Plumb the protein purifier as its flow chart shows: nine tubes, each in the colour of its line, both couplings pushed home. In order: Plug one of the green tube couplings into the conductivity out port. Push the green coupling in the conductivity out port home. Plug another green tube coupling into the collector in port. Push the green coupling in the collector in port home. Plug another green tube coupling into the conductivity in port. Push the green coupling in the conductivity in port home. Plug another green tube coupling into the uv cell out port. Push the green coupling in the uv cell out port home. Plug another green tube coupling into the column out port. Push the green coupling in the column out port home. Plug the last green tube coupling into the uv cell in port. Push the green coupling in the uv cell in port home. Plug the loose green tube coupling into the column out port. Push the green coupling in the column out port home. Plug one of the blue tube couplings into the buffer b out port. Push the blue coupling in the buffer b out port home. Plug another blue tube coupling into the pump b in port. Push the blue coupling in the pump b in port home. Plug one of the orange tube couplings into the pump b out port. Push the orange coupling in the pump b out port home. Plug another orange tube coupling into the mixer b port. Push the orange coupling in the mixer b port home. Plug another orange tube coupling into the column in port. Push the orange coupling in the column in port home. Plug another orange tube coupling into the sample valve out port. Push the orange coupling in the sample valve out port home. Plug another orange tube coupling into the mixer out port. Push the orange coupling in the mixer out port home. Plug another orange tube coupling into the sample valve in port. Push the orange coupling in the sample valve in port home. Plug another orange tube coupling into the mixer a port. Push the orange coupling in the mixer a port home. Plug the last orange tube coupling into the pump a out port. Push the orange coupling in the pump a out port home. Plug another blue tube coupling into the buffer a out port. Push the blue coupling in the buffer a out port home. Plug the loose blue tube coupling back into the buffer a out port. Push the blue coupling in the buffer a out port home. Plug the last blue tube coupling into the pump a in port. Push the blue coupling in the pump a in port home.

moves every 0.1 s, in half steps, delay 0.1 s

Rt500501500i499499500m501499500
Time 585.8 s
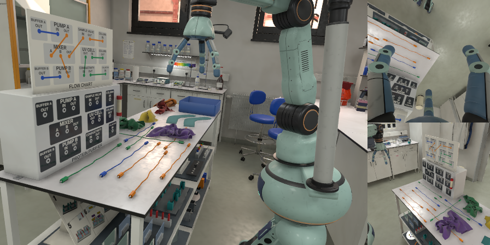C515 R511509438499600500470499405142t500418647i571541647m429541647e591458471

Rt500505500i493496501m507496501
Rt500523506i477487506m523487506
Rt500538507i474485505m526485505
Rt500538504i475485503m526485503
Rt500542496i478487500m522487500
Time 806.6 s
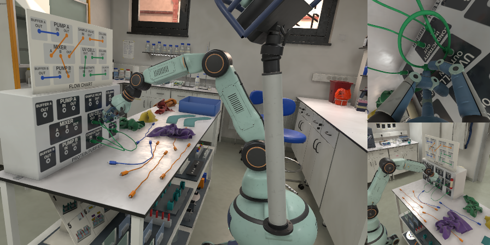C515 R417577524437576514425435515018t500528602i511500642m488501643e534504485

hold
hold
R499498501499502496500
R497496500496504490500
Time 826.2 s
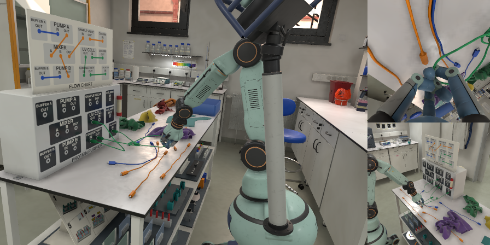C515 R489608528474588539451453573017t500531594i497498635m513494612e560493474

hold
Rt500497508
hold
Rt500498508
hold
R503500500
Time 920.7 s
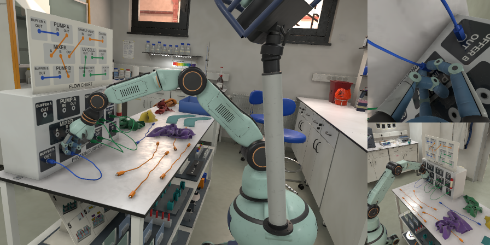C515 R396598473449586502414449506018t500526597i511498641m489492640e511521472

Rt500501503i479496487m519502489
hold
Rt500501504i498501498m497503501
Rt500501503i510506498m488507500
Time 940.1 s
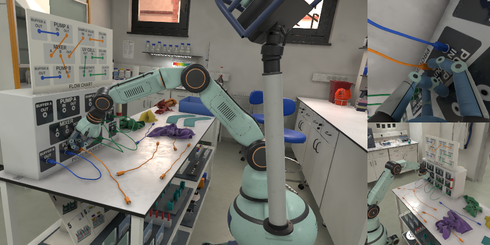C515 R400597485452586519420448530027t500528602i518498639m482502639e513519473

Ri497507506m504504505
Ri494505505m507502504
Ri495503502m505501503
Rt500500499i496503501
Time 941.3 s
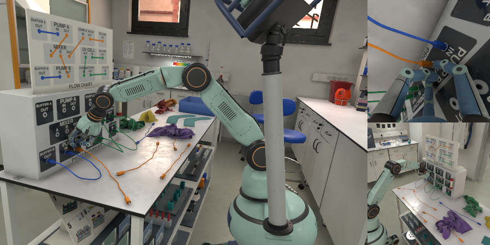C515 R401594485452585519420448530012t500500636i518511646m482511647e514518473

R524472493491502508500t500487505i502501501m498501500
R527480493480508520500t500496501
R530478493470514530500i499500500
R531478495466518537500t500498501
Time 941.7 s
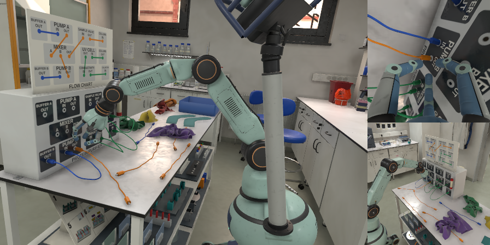C515 R406587483443581512427443539031t500478646i522512647m479512647e522511473

R528484495464520541500
R521496496463526545500
R513508499463530545500
R497520500466532545500
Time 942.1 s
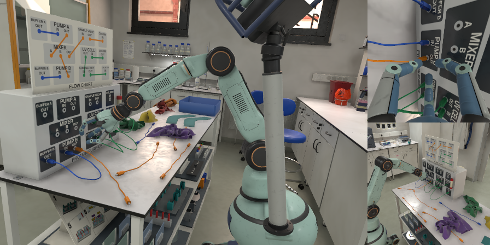C515 R411584482422562504455439565032t500476647i521512646m479512647e534503475

R483528503469536548500
R475536506474538548500
R473542504479538547500
R476546504487530535500
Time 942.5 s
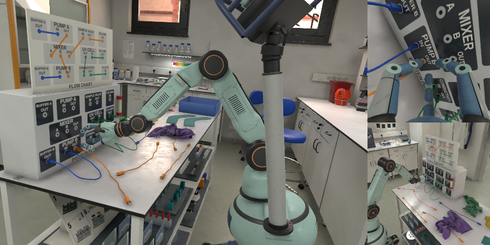C515 R407590483407534516496448585032t500476647i521512646m479512647e528506474

R480546503494518520500
R487538501497510508500
R493526499500504500500
R496514499
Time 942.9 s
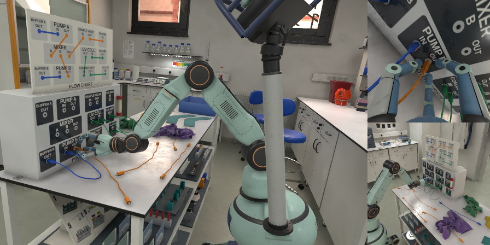C515 R403599484407524527513453587032t500476647i521512646m479512647e515517472

R499506499
Rt500500499
hold
R499500499503500500500t500506500i496498500m504497500
R497502500510500499500t500504500
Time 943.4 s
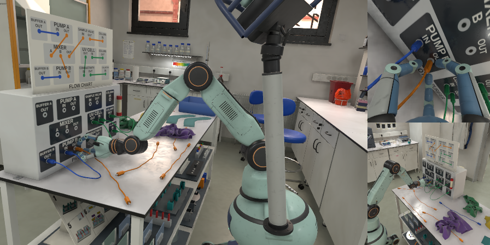C515 R403600484407524527513452587032t500476646i521512646m479512647e515517471

R496502499517498497500t500504500i496498500m505497500
Rt500505500i496498500m505498500
R500500500504500499500i496498500m505498500
R500500500t500505500i496498500m505497500
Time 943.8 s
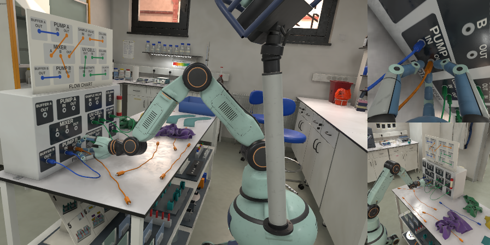C515 R402600484407523528512445583019t500483647i516509647m485509647e514518471

Rt500505500i496497500m505497500
Rt500505500i496497500m501499500
R499498501t500499500i496497500
R496498501t500501499i499500500m503498499
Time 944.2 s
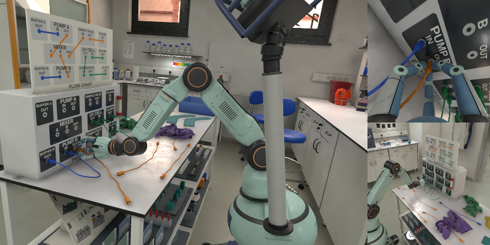C515 R402600484407523528511445583012t500487647i512507647m488507648e514518471

Rt500516491i482490488m521488487
Rt500528483i470483475m533481473
R496502501t500529482i468482472m534480470
R494502503t500527482i469482473
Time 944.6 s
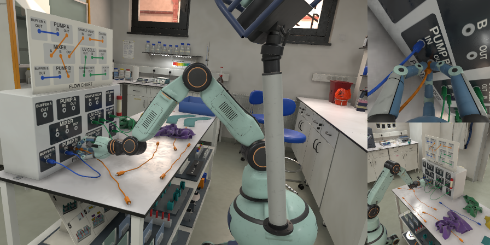C515 R402600484407523528512445583007t500488646i510506646m489507647e514518471

R490502504t500528481i468481471m535479468
R484502504t500531478i465479466m538477463
R480502506t500534474i462478461m540476457
R479502507t500535472i461477458m542475454
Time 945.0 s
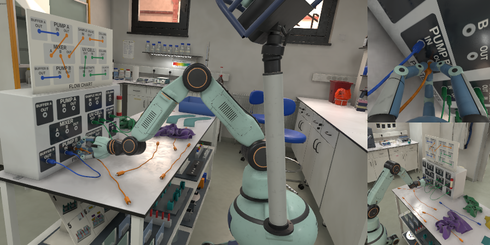C515 R401600484407523528512445583006t500489646i509506645m490507646e513519471

R477504508
R482504507m541475455
hold
hold
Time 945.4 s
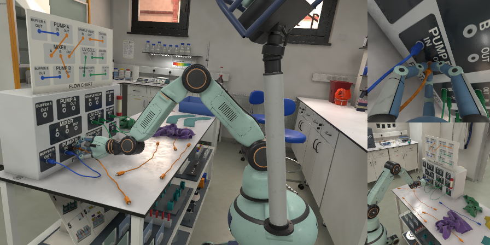C515 R400600485407523528512445582006t500490645i509506645m490507646e513519471

R491504503
R496502501
R500502500500500500500
R503502500
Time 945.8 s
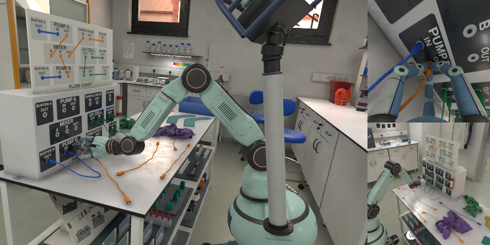C515 R400600485407523529512445582006t500490645i509506645m490507646e513519471

hold
Rt500532476i464479464m539477461
Rt500535473i461477458m541475455
hold
Rt500534473i462477459m541475456
Rt500525482i470482473m532480470
Rt500504495i491495493m510493491
Rt500489501i509505501m492504500
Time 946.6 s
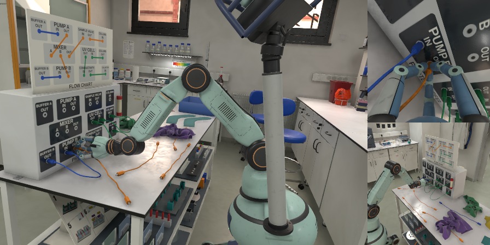C515 R400600485407523528512445582007t500489645i509506645m490507646e513519471

Rt500487501i512507501m489506500
Rt500487502i513507502m488506501
R501498499t500490501i507504501m493503501
Ri502501501m498501501
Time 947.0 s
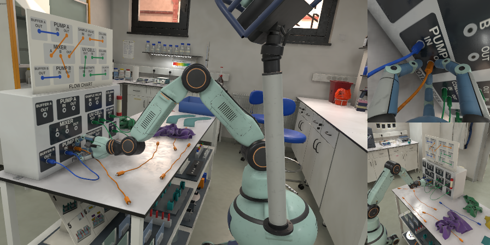C515 R400600485407523528512445582033t500475646i521512646m479512646e513519471

R501496499i499500500
R511474497500500503500t500500501
R527448493504496501500t500501500
R548426486517488489500t500502500
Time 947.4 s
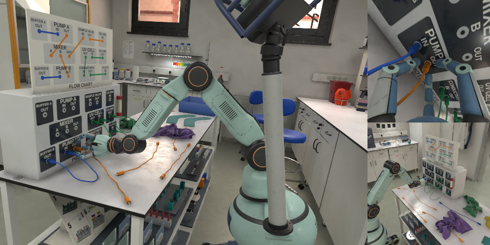C515 R403594484406522528511444582036t500472647i521513646m479512647e518514471

R564418482530480476500t500503500
R572432482536476468500t500503500
R571454481537472466500t500503500
R568470478537468466500
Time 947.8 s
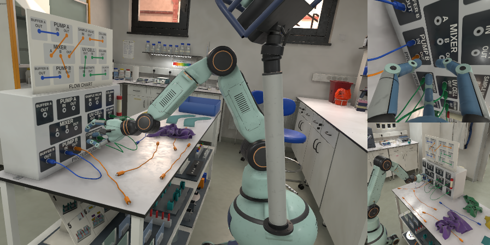C515 R416581480408533520489428568034t500475647i521513646m479512647e534503472

R564482476537466466500
R558490471534462469500
R551494466533460470500
R547498465533456470500
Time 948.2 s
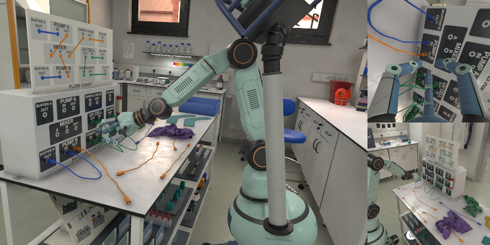C515 R430578474414550508457419539033t500476647i521513646m479512647e551495473

R544498462531454475500
R540498461528452478500
R536500459527450479500
R531500458524448482500
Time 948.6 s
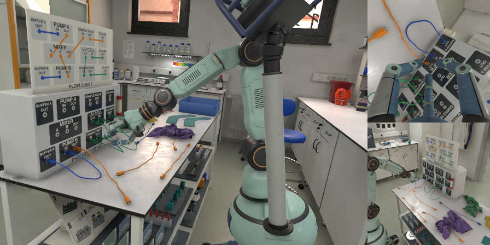C515 R441578464425566492434425497033t500476647i521513646m479512647e561492473

R529498455523446483500
R527498453520446486500
R526500455518444487500
R523500455517444489500
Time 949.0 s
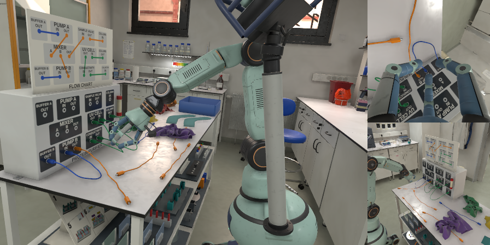C515 R447578455437574478435434463033t500476647i521513646m479512647e563492473

R523502455516442490500
R523504455511442492500
R521506456509442492500
R520510455507442493500
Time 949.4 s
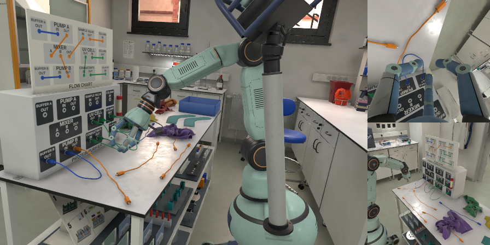C515 R453579444458582461457444429033t500476647i521513646m479512647e558493473

R520514455504440493500
R519518456501440493500
R519520456499442493500
R519528456496442493500
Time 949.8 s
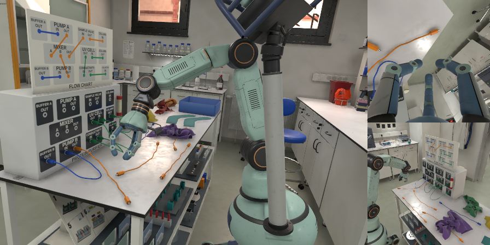C515 R457582435478585451486448416033t500476647i521513646m479512647e551495472

R517534458493442493500
R514544460489442491500
R513552465486444489500
R510562470485448487500
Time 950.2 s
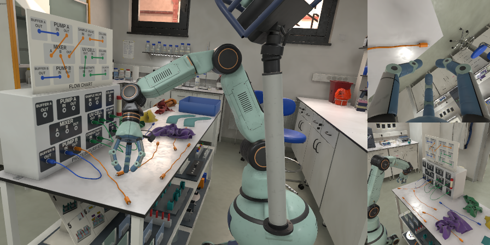C515 R462590426507582443519443420033t500476647i521513646m479512647e538501470

R506564480485458487500
R503560489487470490500
R501548496492480491500
R501528499494490494500
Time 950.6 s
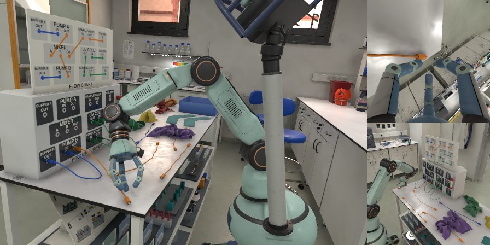C515 R463603422530575441535433434033t500476647i521513646m479512647e520512468

hold
hold
hold
Rt500510500i502501500m498501500
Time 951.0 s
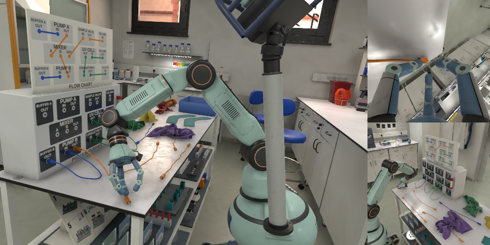C515 R464605422533573440535432436033t500476647i521513646m479512647e517515468

Rt500527491
Rt500534480
Rt500534470
Rt500526470
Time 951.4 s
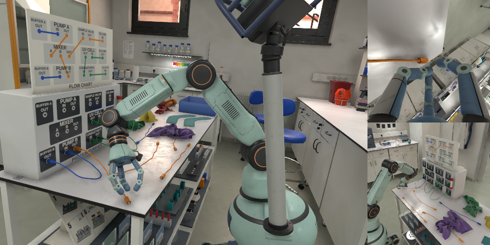C515 R464605422533573440535432436024t500507633i523514646m477513647e517515468

Rt500516478
Rt500507485
hold
hold
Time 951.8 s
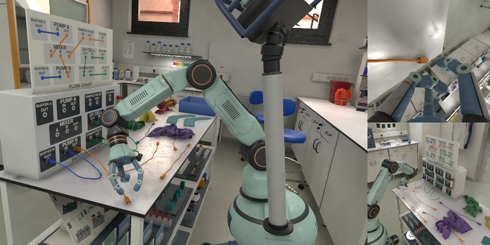C515 R464605422533573440535432436038t500528605i523514646m477513647e517515468

R497510503
R493520507
R493528507501498501500
R496532504
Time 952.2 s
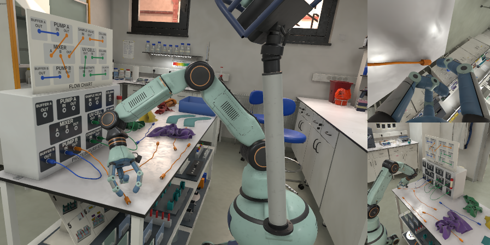C515 R463608423533573440535432436039t500529602i523514646m477514647e515516468

R499530501
R499522501
hold
hold
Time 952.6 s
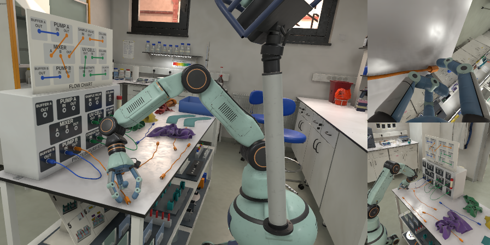C515 R462614423533574441536432436039t500529602i523514646m477513647e513519468

R500500500
hold
Ri492495500m508495500
Ri483490495m518490494
Ri482489493m519489492
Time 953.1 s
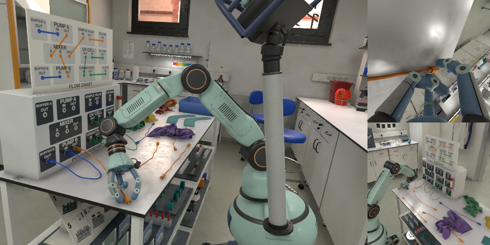C515 R462614423533574441536432436033t500529602i519511647m480512647e513519468

Ri481489490m520487487
Ri480489487m519487486
Ri480489485m520489485
Ri480491486m521491485
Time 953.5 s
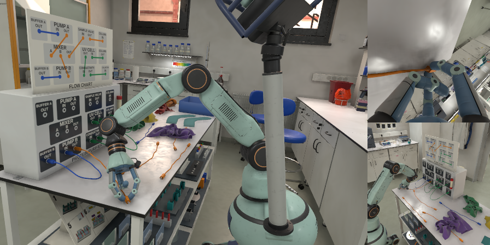C515 R462613423533574441536432436020t500529602i512504643m488504643e513519468

Ri481493488
Ri481494489
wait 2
R500480497501504499500
R500452492501510499500
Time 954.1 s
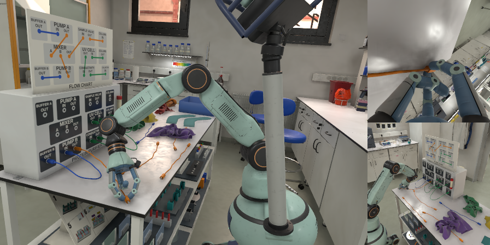C515 R462612423533574441535432435019t500529602i512500642m488500642e514518468

R492428494500524500500
R479418501501540501500
R470424510501546501500
R467436515500548500500
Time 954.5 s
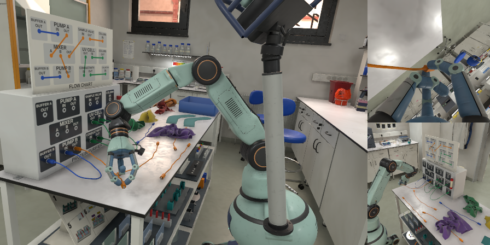C515 R458596423516574435518433428018t500528602i512498642m488499641e524509470

R466448520500550500500
R467454524500550500500
R469460525501548501500
R467462527501550501500
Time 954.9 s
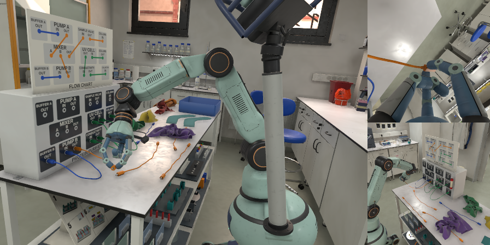C515 R450585427492574433491433426018t500529602i511498641m489499641e534503472

R467466530501550501500
R467470530500548500500
R469474531501548499500
R469476531503550500500
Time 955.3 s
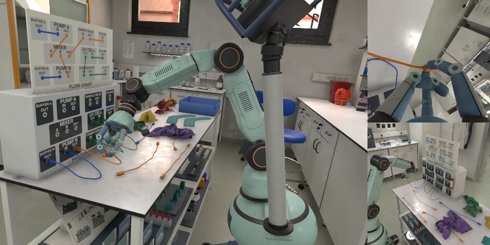C515 R443579433471574439468433433018t500529602i511498641m489499641e540499473

R470480532503548500500
R472482534501548501500
R470486535501548501500
R470486538503548500500
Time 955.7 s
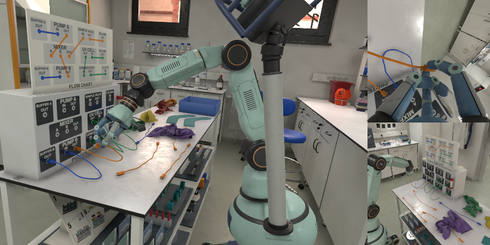C515 R436575441452575454446434449018t500528602i511498641m489499641e546497472

R470490538501548499500
R470492538500548500500
R472492537501544501500
R473494535501540501500
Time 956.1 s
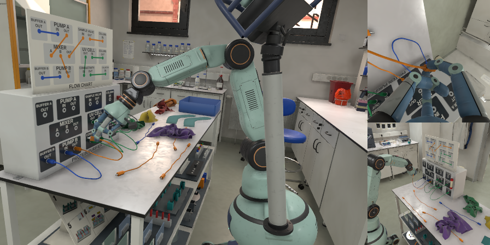C515 R429573450440575474431434470018t500529602i511498641m489499641e548496472

R473498532501538499500
R473500532501536499500
R472502534500536500500
R467502538500538500500
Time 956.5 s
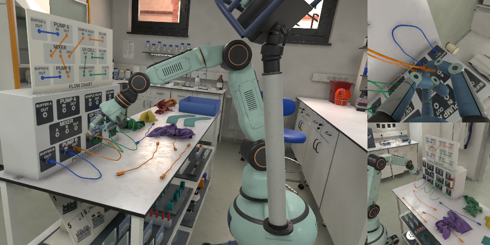C515 R423572457435576491425435490018t500528602i511498641m489499641e546497471

R460504542500540500500
R452510548500542500500
R440516548500540500500
R433518543503532500500
